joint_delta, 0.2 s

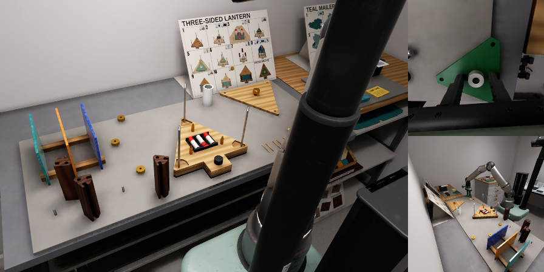R joints 52 36 -10 91 7 54 -70, 328 -484 32, 0 0 -100, 10 -100 0, 43. Torso joints 462. Base. Camera -210 366 660, 66 -40 -63, -48 -88 6

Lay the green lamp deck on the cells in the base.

R500500500500500500500477 B500500500
